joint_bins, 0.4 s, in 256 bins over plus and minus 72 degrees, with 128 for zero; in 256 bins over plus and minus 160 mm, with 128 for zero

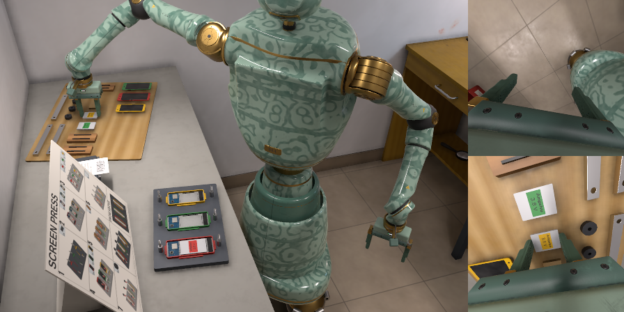R joints 51 107 -82 81 130 -64 -46, 238 -701 827, 0 0 -100, 51 -86 0, 51. L joints -41 27 6 98 43 -55 13, 83 407 528, 1 0 -100, 0 -100 0, 110. Torso joints 265. Base. Camera 1240 459 1744, -69 -38 -61, -48 87 0

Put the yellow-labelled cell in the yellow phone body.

128 130 130 130 129 125 129 114 128 128 128 128 128 128 128 255 128 128 128 128
